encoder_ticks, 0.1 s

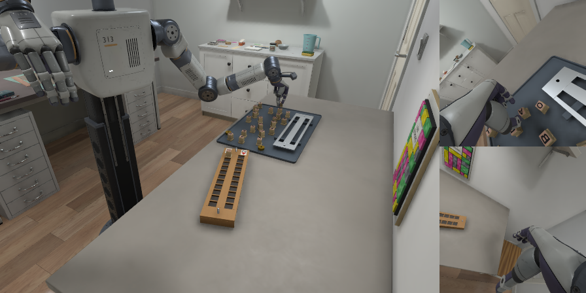R joints 99 74 -63 119 -97 93 -137, 469 -328 1261, 0 0 -100, 100 0 0, 96, tips 15 -12 123, 21 106 124, 4 106 125, -13 107 122, -28 104 102. L joints 5 34 36 92 -6 -96 54, 370 688 926, 0 -1 -100, 7 -100 1, 16, tips 15 -25 124, 15 -69 125, 6 -43 74, -10 -40 66, -22 -39 60. Torso joints 771. Base. Camera 1046 -487 1434, -59 63 -50, 73 69 1
3172,2894,1326,3407,947,3106,492,96,15,-12,123,21,106,124,4,106,125,-13,107,122,-28,104,102,2110,2436,2453,3098,1977,952,2664,16,15,-25,124,15,-69,125,6,-43,74,-10,-40,66,-22,-39,60,771,0,0,2048

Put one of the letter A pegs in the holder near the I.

3172,2893,1326,3408,947,3106,492,96,15,-12,123,21,106,124,4,106,125,-13,107,122,-28,104,102,2106,2431,2451,3095,1973,962,2668,16,15,-25,124,15,-69,125,6,-44,74,-10,-40,66,-21,-39,60,771,0,0,2048
